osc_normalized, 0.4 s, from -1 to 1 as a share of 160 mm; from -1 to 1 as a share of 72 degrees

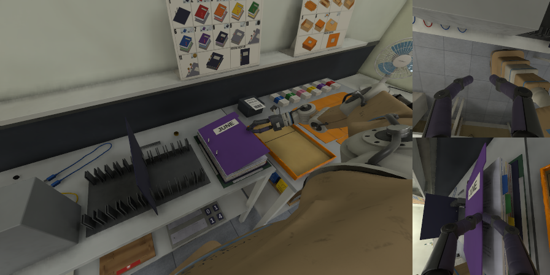R 390 -535 104, 62 62 -49, -13 -54 -83, 0, tips 0 -5 144, 0 7 146. L 319 408 349, 0 0 -100, 0 -100 0, 30, tips 0 24 146, 0 -23 147. Base. Head -37 46. Camera 82 -49 606, 56 -41 -72, -60 -80 0

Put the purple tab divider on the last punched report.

[-0.007, -0.025, -0.141, -0.038, 0.007, -0.001, 1.00, 0.000, -0.003, 0.006, 0.000, 0.000, 0.000, 0.001, 0.002, -0.001, 0.000, 0.000, 0.000, 0.52, 0.000, 0.000, 0.000, 0.000, 0.000, 0.000, 0.000, 0.000, 0.000, 0.000, 0.000]
